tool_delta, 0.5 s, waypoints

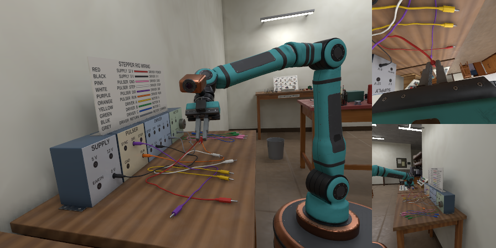R 34 172 690, -16 74 -65, 97 -1 -25, 11. Camera 310, -2 18 98, 100 9 0

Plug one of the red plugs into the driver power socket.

R567418456569492569489
